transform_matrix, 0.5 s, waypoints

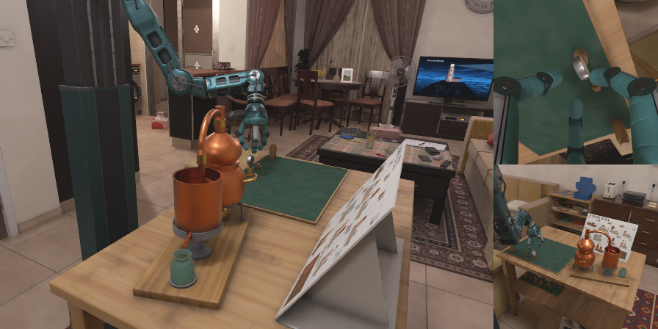R 481 178 119, 0 0 -100, -52 85 0, 38, tips 0 -27 152, 24 14 153, -23 13 152. Base. Camera 977 -863 453, -42 84 -33, 89 46 4
matrix: -0.854 -0.521 -0.001 0.481 -0.521 0.854 -0.004 0.178 0.003 -0.003 -1.000 0.119; gripper: 0.038; thumb: 0.000 -0.027 0.152; index: 0.024 0.014 0.153; middle: -0.023 0.013 0.152
base: 0.000 0.000 0.000

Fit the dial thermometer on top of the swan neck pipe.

matrix: -0.858 -0.513 0.000 0.480 -0.513 0.858 -0.005 0.179 0.003 -0.004 -1.000 0.075; index: 0.024 0.014 0.152
